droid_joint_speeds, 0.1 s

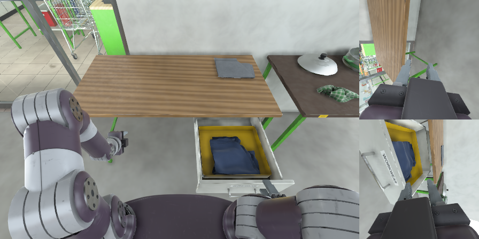R joints 105 22 71 102 -98 -61 -106, 212 -362 264, 90 1 -44, 44 -1 90, 42. L joints 20 4 56 115 -22 -37 -87, 427 266 309, 68 0 -73, -73 0 -68, 43. Torso joints 705. Base. Head 0 52. Camera 16 -1 974, 62 0 -78, 0 -100 0

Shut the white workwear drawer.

[0.58, 0.83, -0.10, -0.72, -0.66, -0.15, 0.08, 0.55, 0.00, 0.00, 0.00, 0.00, 0.00, 0.00, 0.00, 0.55, 0.000, 0.000, 0.000, 0.00, 0.00, 0.00]
